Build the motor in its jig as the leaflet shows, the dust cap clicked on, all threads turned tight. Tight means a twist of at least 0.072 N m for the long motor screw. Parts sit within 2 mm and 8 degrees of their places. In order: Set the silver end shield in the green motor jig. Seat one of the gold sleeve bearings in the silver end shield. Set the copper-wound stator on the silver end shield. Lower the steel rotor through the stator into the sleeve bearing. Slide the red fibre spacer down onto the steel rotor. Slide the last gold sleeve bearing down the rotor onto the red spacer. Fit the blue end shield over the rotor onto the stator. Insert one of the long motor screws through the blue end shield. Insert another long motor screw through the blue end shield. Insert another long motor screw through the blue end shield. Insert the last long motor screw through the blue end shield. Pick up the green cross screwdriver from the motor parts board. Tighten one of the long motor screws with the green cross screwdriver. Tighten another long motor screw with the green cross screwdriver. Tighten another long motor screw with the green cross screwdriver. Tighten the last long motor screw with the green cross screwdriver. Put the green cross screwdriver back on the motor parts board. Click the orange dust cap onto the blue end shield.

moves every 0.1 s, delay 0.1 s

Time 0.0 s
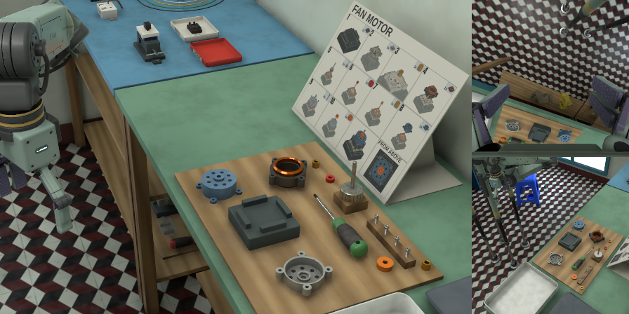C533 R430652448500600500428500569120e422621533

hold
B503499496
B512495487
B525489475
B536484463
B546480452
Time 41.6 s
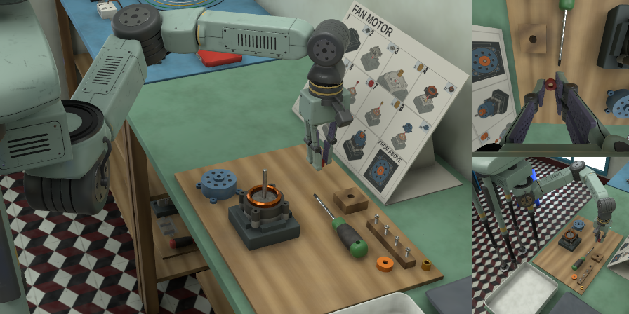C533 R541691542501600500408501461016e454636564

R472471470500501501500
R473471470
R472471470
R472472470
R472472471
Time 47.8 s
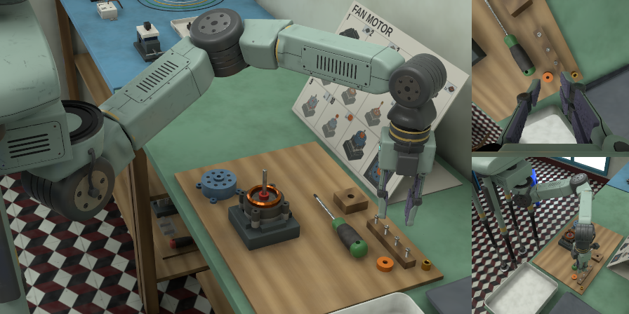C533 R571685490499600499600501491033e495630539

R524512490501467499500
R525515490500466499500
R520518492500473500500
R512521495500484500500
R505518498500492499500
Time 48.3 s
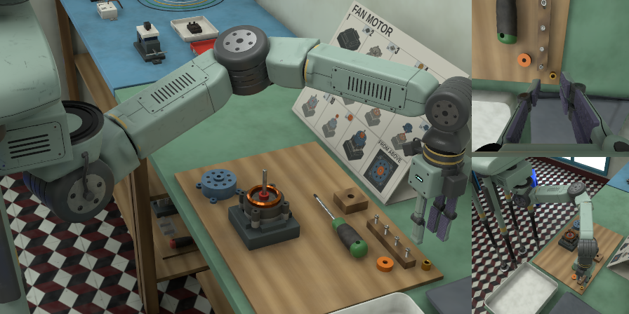C533 R583692485499600500588501548033e505633529

R502510500
hold
hold
R499506500
R498513500
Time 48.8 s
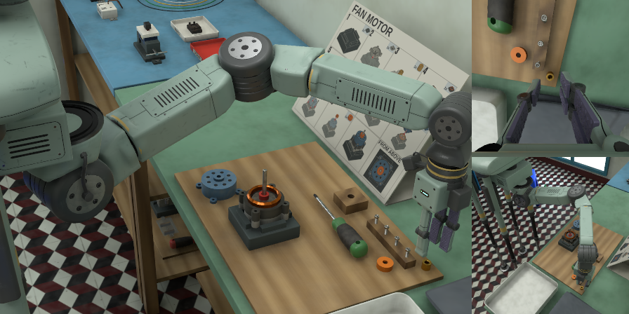C533 R585697484500600500584500554033e506635528

R499517500
R500517500
R500516500
R500512500
R500506500
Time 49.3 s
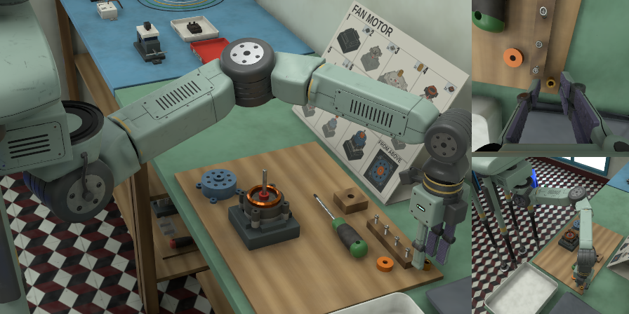C533 R585705484500600500584500554033e506639529

hold
hold
R500500500500500500474
hold
hold
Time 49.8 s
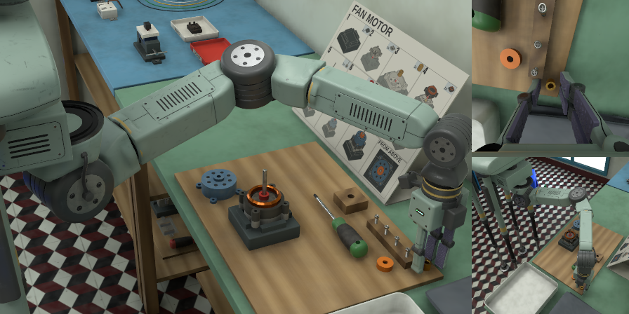C533 R585707484500600500584500554029e506640529

hold
hold
hold
hold
hold
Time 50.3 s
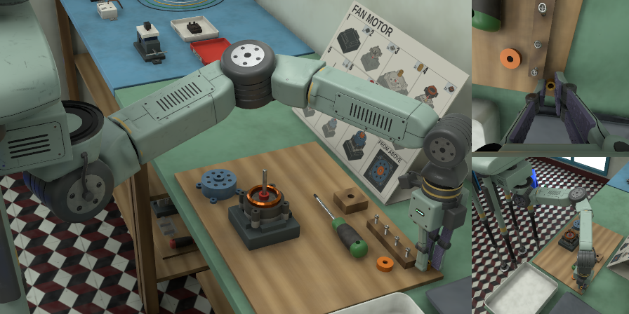C533 R585707484500600500584500554013e506640529

hold
hold
R500488500
R498474500500501500500
R492462503500503500500
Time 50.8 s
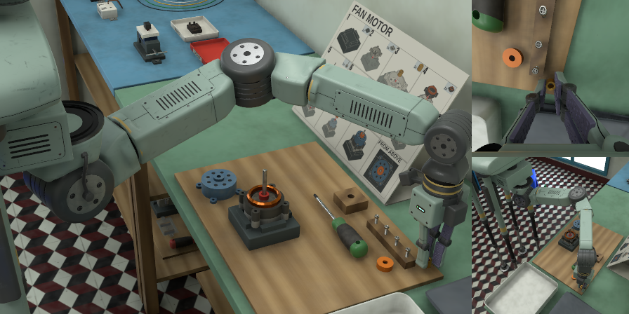C533 R585703484500600500584500554013e506639529

R483458507500505500500
R470465512500508500500
R458476517500511501500
R453482519500514501500
R451484520500514501500e462492531
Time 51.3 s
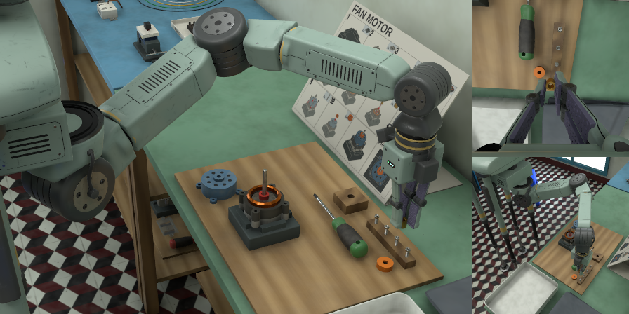C533 R570686490501600500591499541013e495628537

R450484520500514501500
R451485519500514502500e462504529
R452485519500514502500e464512528
R452485520500514501500e461510525
R451484520500514501500
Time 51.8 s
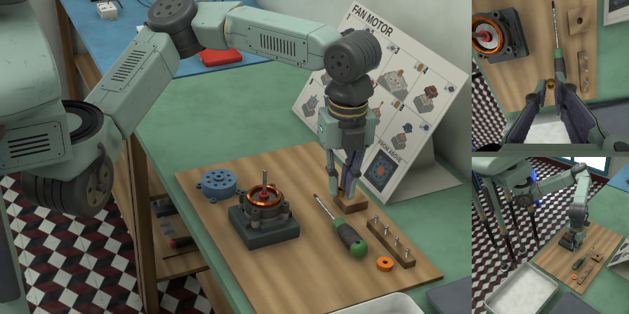C533 R543677501501600500599499516013e474627554

R452485519500514501500
R452485519500514501500e453498514
R455486518500513502500e455499511
R463488515500511502500
R475492510499508501500
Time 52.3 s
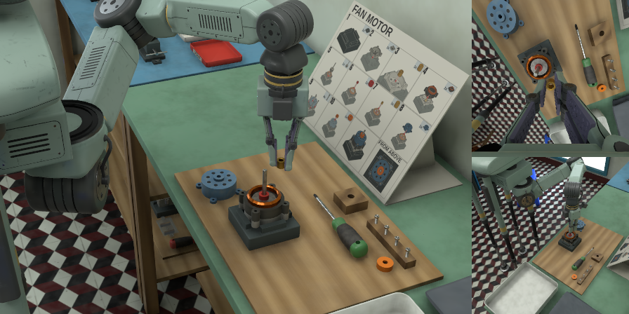C533 R518669511501600501600499492013e449628562

R487496505
hold
hold
hold
R500507501
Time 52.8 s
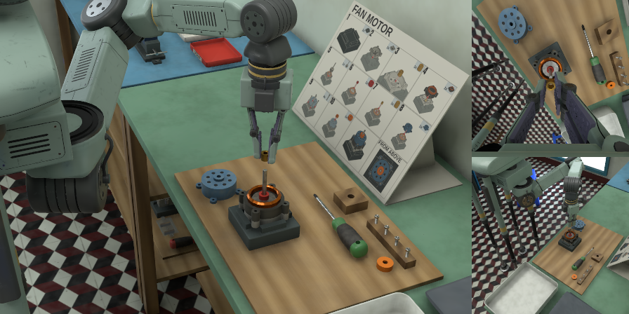C533 R513667512500600500599500487013e442629564

R500513501
R500514500
R500512500
R500511500
R500510500
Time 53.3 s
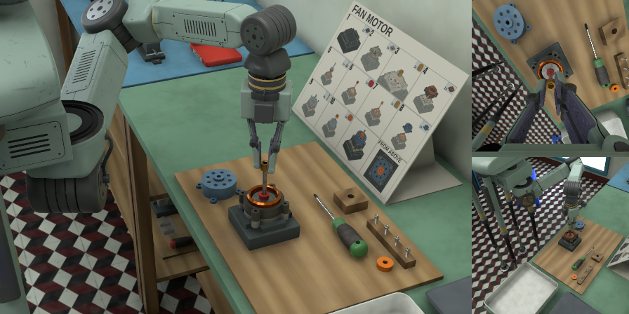C533 R513674513500600500599500487013e442632565

hold
R500504500
hold
hold
R500504500500500501513
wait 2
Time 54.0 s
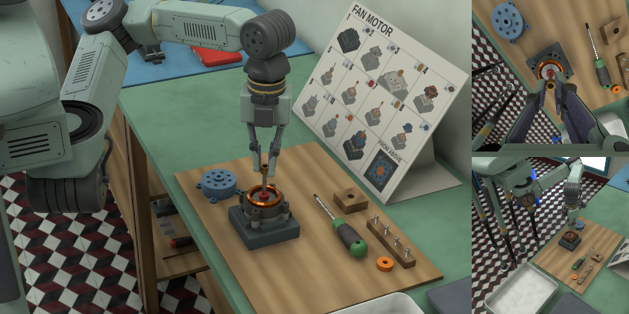C533 R513675513500600500599500487016e442633565

hold
R500496500
R500492500
R500490500
R501491500
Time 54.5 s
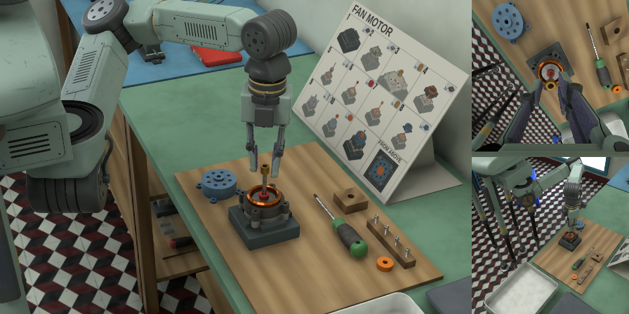C533 R513674513500600500599500487026e442632565

R501493500
hold
hold
R500500500500500500483
hold
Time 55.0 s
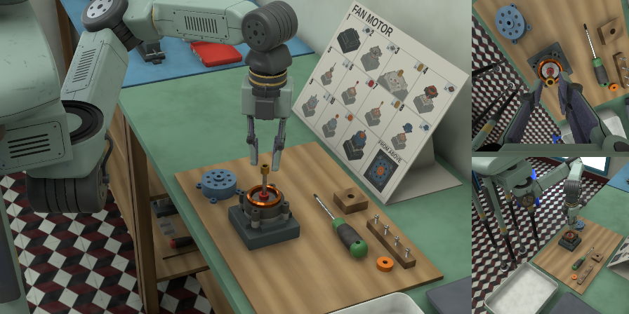C533 R513671513500600500599500487026e442631564

hold
hold
hold
hold
R500501500
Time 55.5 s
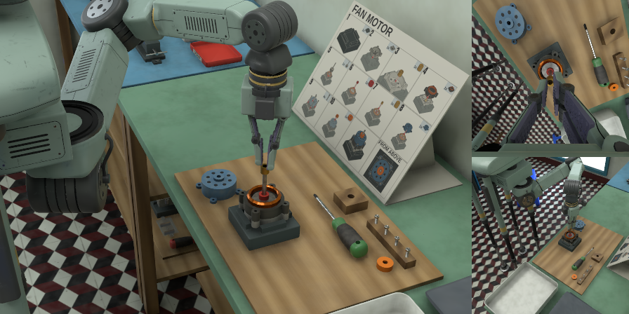C533 R513671513500600500599500487009e442631564

R500505500
R500510500
R500514500
R499517500
R500520500
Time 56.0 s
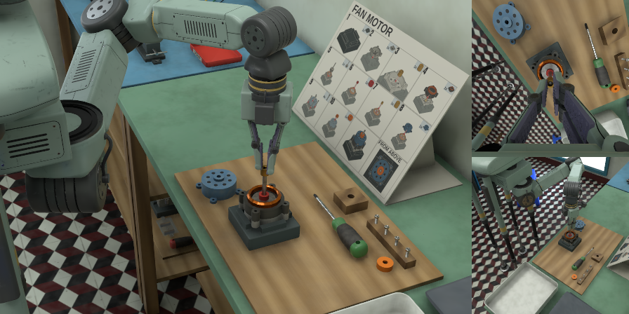C533 R513674512500600500599500487009e442632565

R500522500e501513504
R500522500
R500522500
R500520500
R500518500
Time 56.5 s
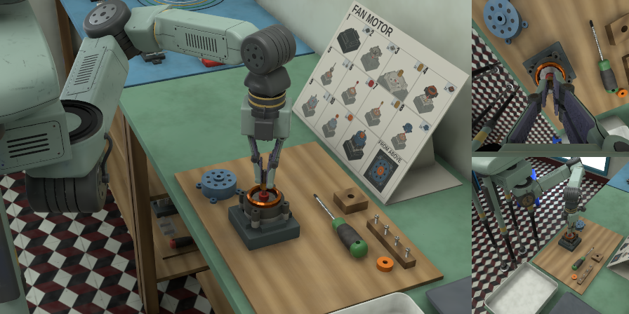C533 R513682512500600500599500487009e442636566

R500516501
R500514501
R500514500
R500515500
hold
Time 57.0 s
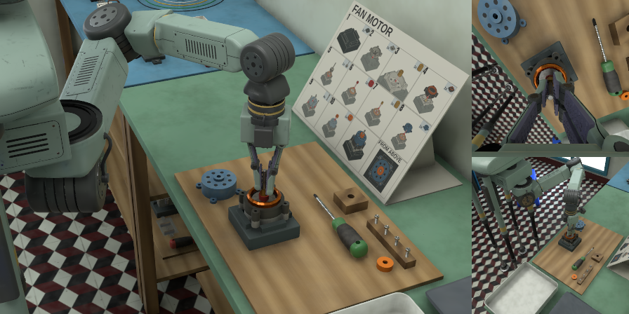C533 R513685512501600500599499487009e442637567

hold
R500503501
R500489501
R500469500
R499453500e501480494
R498449503500503500500e501482494
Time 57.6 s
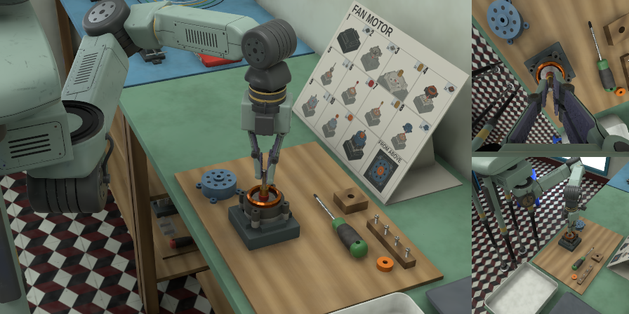C533 R513676513500600500599500487009e442634566

R496455507500507500500e498486495
R488483517500515500500e482498501
R480516527500522500540e464509505
R478533532500526500540e456514505
R478537531500526500540e457515502
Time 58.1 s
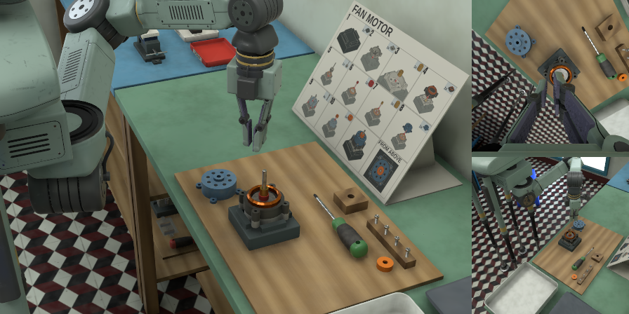C533 R507668522500600500592500461013e434631565

R478538530500525500540e458514499
R478538530501525500540e461519499
R479537529501525500540e463515496
R481535527500524500540e467518496
R484528522500519500540e476519497
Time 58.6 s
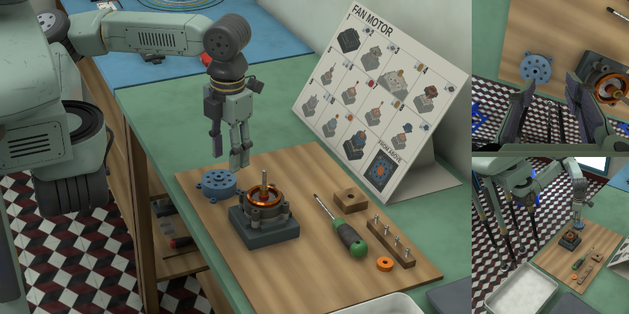C533 R496688537500600500565500424055e412640565

R489520516500514500535
R494510508501507500500
hold
hold
hold
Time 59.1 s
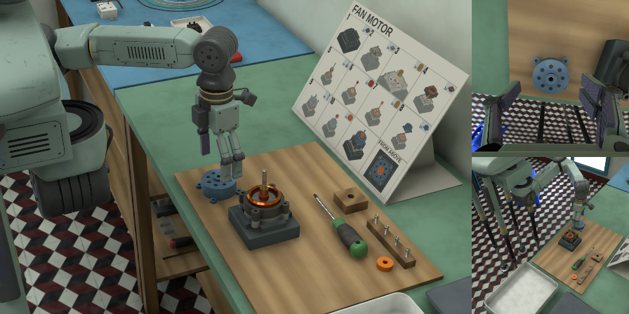C533 R491695543500600500551500414094e404646564

R501508501
R502515501
R501519500
R500519500
R500517500
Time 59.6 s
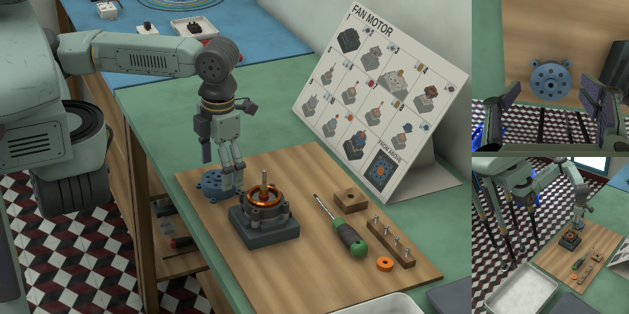C533 R492701543500600500551500414094e404649564

R500514500500501500500
R500508500
R500502500500500500500
hold
R500500500500500500469
hold
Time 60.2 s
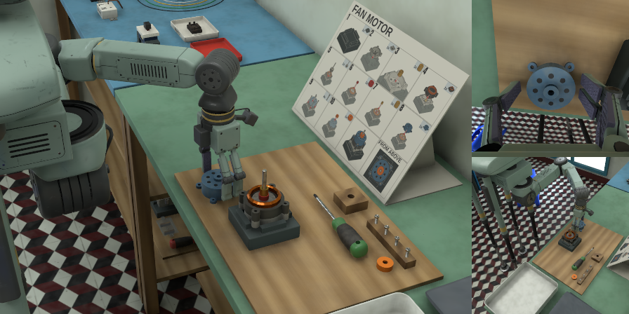C533 R492706543500600500551500414094e404651564

hold
hold
hold
hold
hold
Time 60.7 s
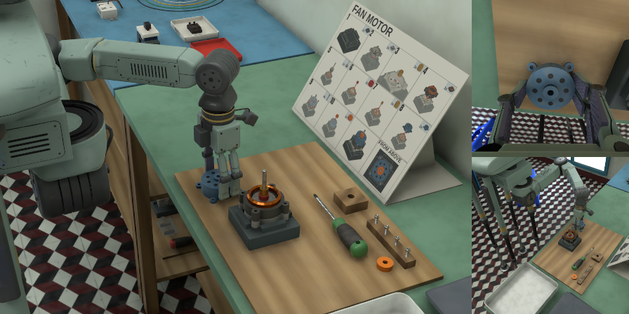C533 R492706543500600500551500414071e404651564

hold
hold
R500500500500500500490
hold
hold
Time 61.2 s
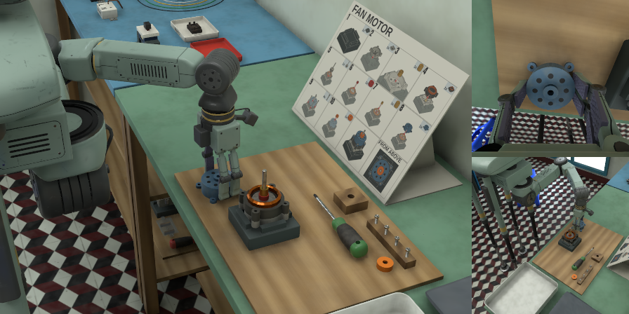C533 R492706544500600500551500414070e404651564

hold
hold
R500489500
R500476500
R501463498
R504455495
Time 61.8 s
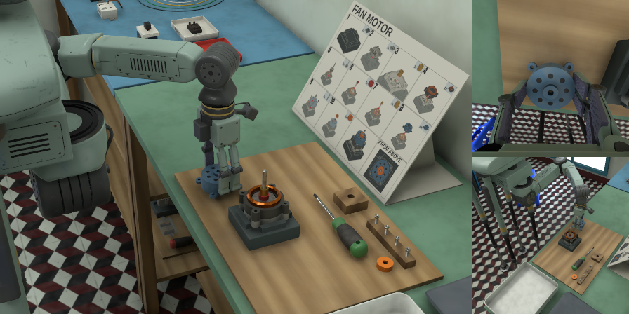C533 R492702543500600500551500414070e404649564

R510454487500502500500
R515460478500503500500
R521465470500504501500
R524470466499505501500
R525472465499505500500
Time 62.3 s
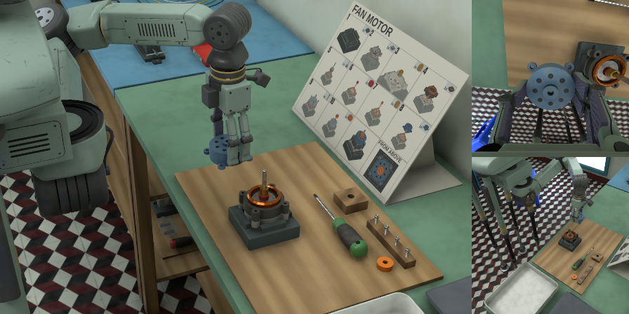C533 R498679534500600501547501412070e414635564

R525472465500505499500e540480497
R523475466500504500500
R522480468500504500500
R516495477499503499500
R509510488499502499500
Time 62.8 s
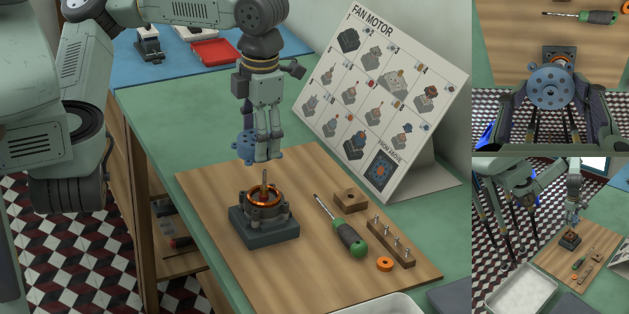C533 R511665516499600501539501408070e436623562

R503511497
hold
hold
hold
R500508500
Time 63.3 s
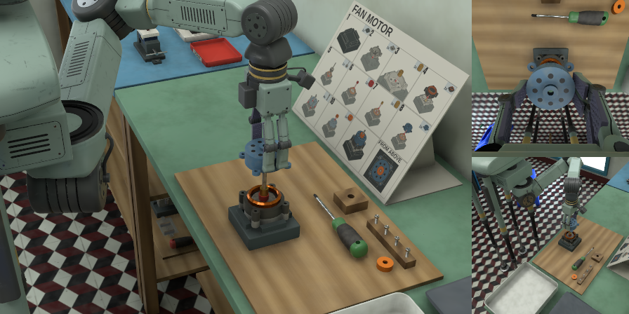C533 R513668513500600500538500407070e439623562

R500515499
R500518500
R501517500
R500515500
R500512500
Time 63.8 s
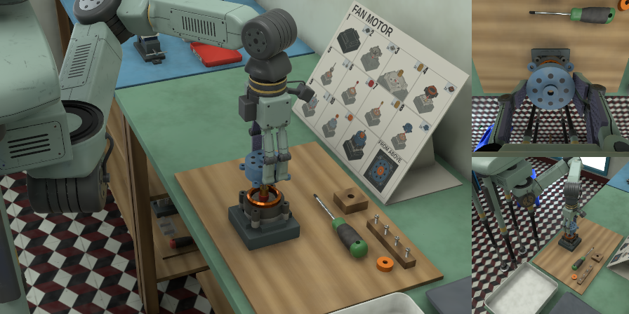C533 R514676513500600500538500407070e439626563

R500511500
R500511500
R500511500
R500511500
R500512500
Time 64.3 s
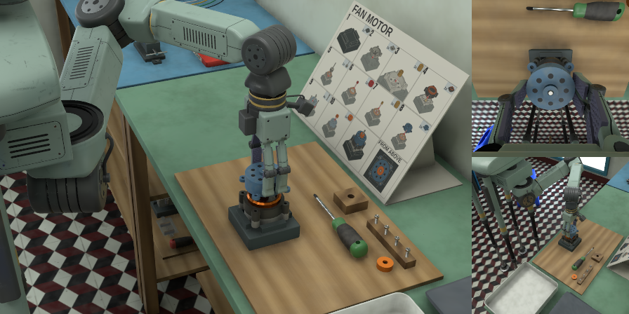C533 R514682513500600500538500407070e439629564

R500511500
R499511500
R500510500
R500506500
R500502500
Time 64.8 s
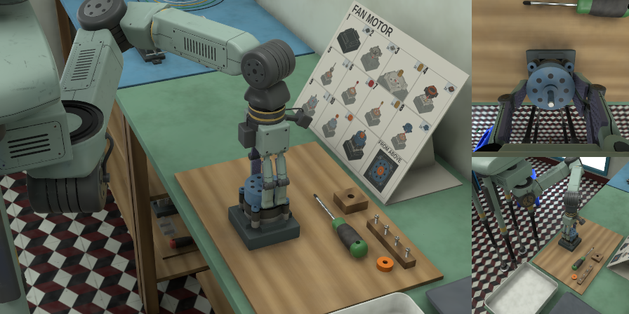C533 R514688513500600500538500407070e440631565

hold
hold
R500501500500500500513
hold
hold
hold
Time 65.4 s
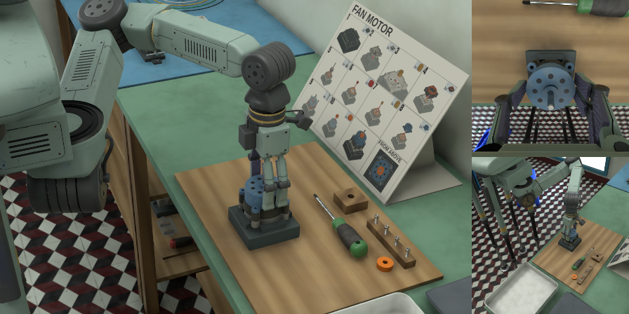C533 R514689513500600500538500407080e440631565

hold
hold
R500494500
R500482500
R502469499
R506459498
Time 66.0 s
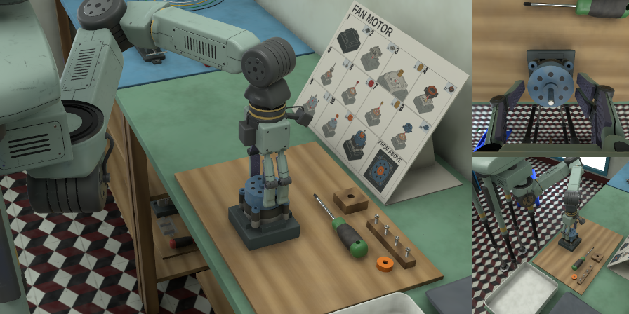C533 R514685513500600500538500407083e439630564

R518465493
R534485487
R545502483500500501460e553505492
R549510482500499500460e558517492
R548514482500499499460e552514488
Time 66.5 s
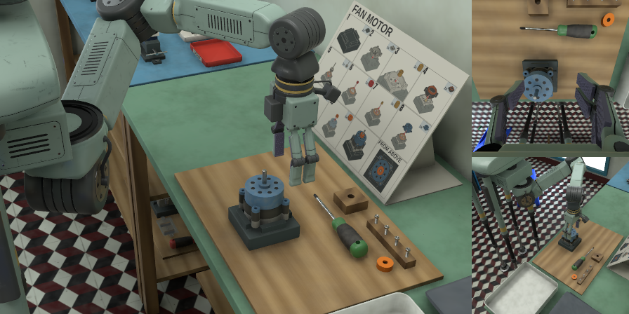C533 R527673508499600500537500407083e454624560

R548515481501500499460e548508483
R548515482501500499460
R549516482500500499460
R548516482
R549516481
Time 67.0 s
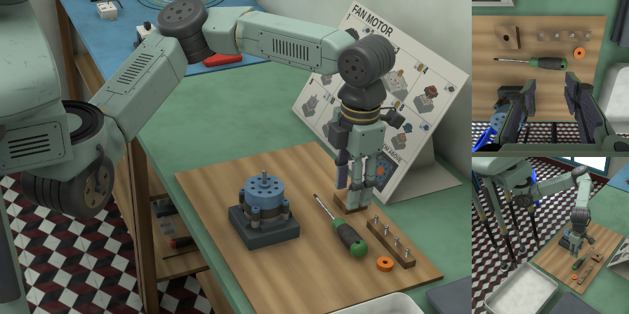C533 R553680498499600500538500408044e480629550

R547517482
R546519483
R535521488500499499500
R520523493
R508519498
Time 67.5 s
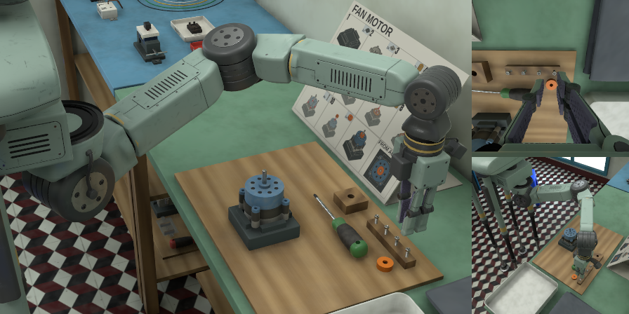C533 R576689489499600500539500408022e500635536

R502509500
R500502500
hold
hold
R499507500
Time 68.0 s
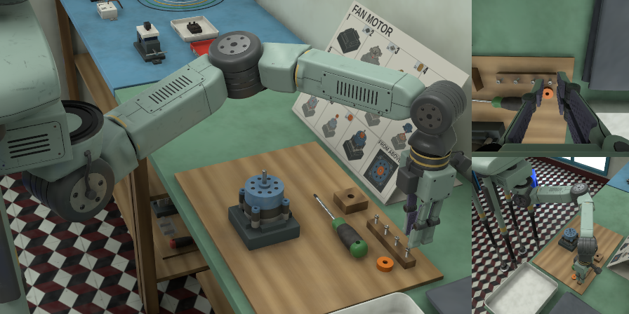C533 R578694488500600500539500408022e501638535

R498514500
R499516500
R500514500
R500508500
hold
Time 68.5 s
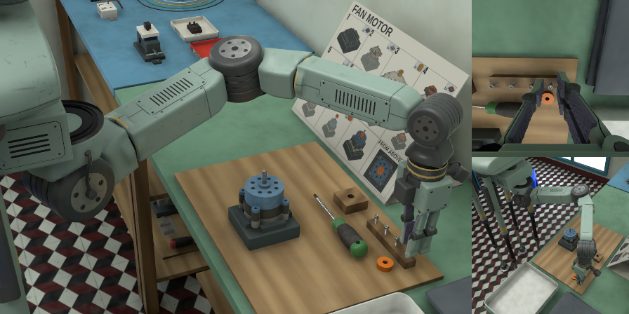C533 R578700488500600500539500408022e501641536

hold
R500500500500500500478
hold
hold
hold
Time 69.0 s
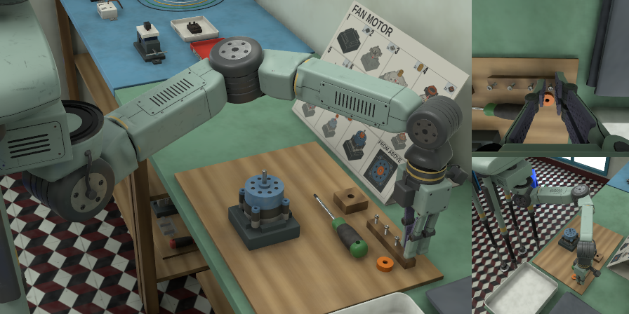C533 R578701488500600500539500408011e501641536

hold
hold
hold
hold
hold
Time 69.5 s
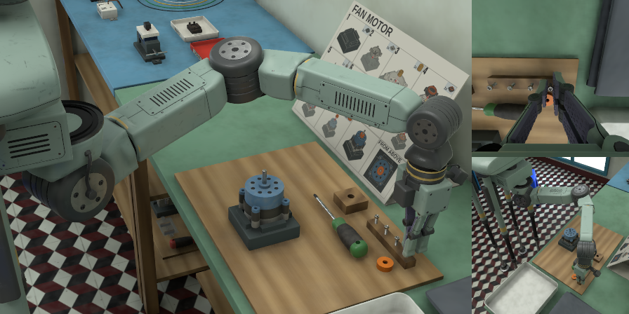C533 R578701488500600500539500408008e501641536

hold
R500489500
R499476500
R497464501
R494459503
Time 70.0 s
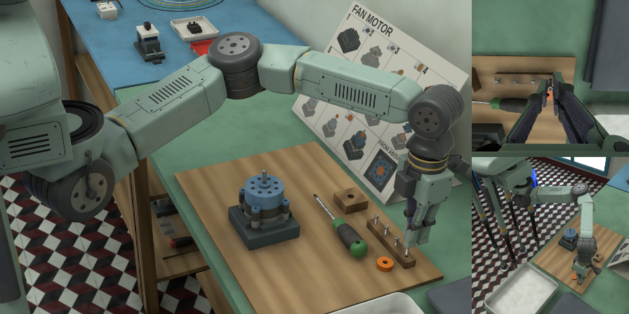C533 R578694488500600500539500408008e501638536

R482462507
R468471512
R459481516500501500500
R455489518
R453493519
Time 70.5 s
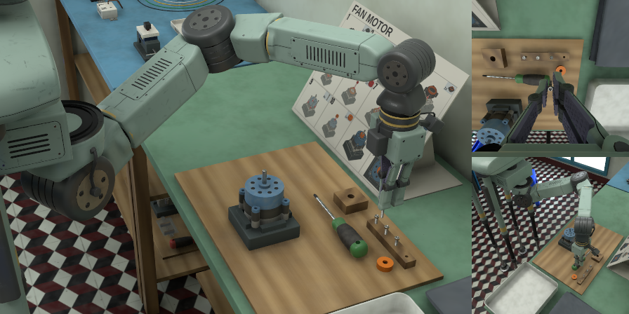C533 R563678494501600500538500408008e490629543

R453493519
R454493519e461500523
R453493518
R454494518
R458494517
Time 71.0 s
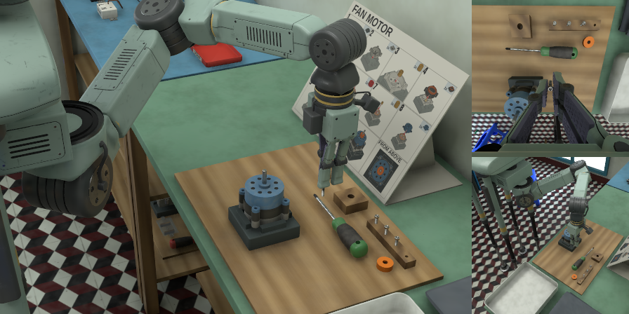C533 R538674504501600500538500408008e468627556

R466495514
R476497509
R488499504
hold
hold
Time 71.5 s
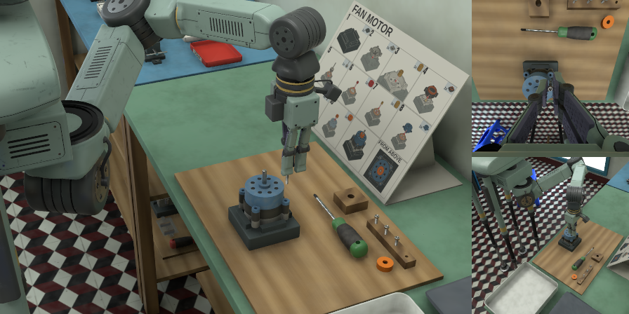C533 R525672509500600500538500408008e452627561

hold
R500508500
R500517500
R501520500
R500519500
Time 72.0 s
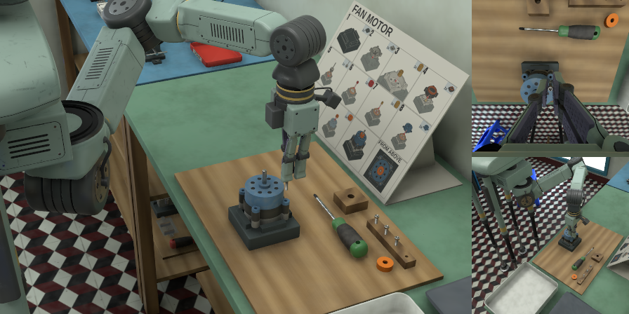C533 R525677509500600500538500408008e453628562

R500516500
R500513500
R500507500
hold
hold
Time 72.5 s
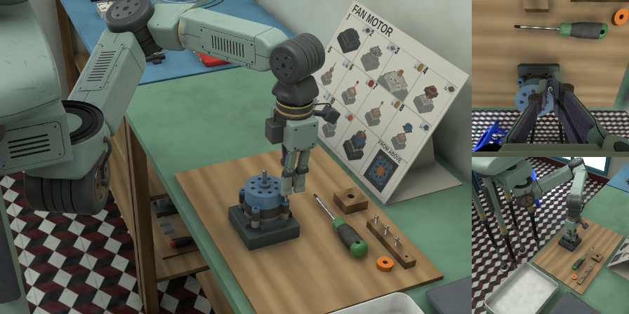C533 R525683509500600500538500408008e453632563

R500501500500501500510
R500501500500501500509
hold
hold
R501496501
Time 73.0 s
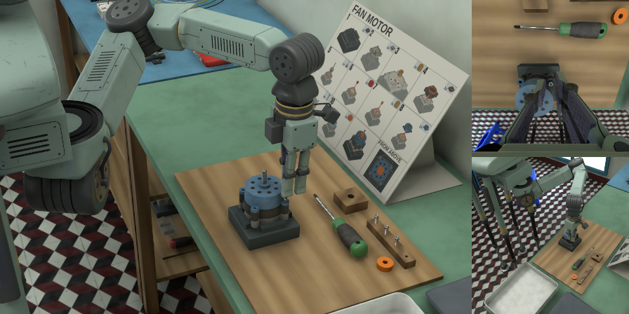C533 R525683509500600500537500407016e453632563

R501485500
R509478497
R523479493
R535489489500499500505
R542504486
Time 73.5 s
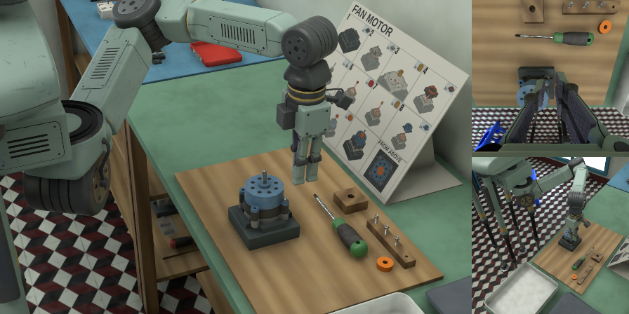C533 R532675507500600500537500407017e457628560

R544514486
R546517486
R545517486
R545517486
R544519487
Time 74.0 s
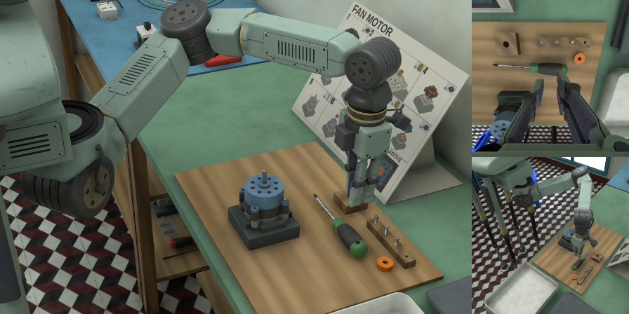C533 R556682500499600500538500408022e479629551

R540521488
R531523490
R516523495
R506517498
R501508500
